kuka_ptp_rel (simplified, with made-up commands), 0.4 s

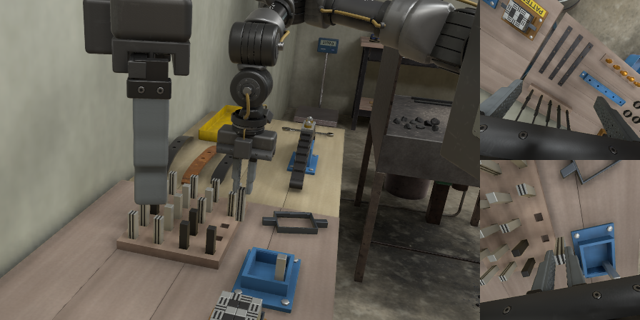R joints 104 49 -119 120 -69 -2 91, 439 -338 147, 0 0 -100, -93 38 -1, 16. L joints 128 4 -130 66 -75 49 144, 613 155 406, 0 0 -100, 0 100 0, 110. Torso joints 800. Base. Camera 608 494 537, -17 -91 -36, -98 16 8

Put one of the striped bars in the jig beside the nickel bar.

R: PTP_REL {A1 -0.13, A2 -10.45, A3 3.25, A4 7.80, A5 -0.49, A6 -0.68, A7 18.03}
R: GRIP(12.0)
L: PTP_REL {A1 0.01, A2 0.00, A3 0.05, A4 0.06, A5 0.00, A6 -0.04, A7 0.07}
